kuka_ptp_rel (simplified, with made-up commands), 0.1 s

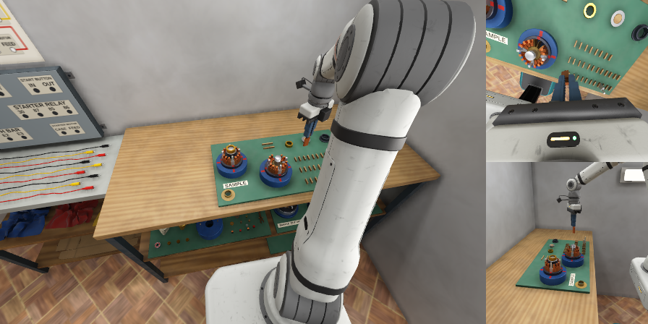R joints 23 16 104 0 60 -49, 509 -188 218, -1 1 -100, 44 -90 -1, 6. Torso joints 451. Base. Camera 1 137 680, 66 -11 -74, -17 -99 0

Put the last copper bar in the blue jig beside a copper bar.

PTP_REL {A1 -2.30, A2 0.33, A3 0.29, A4 0.22, A5 -0.49, A6 -5.75}
GRIP(0.5)
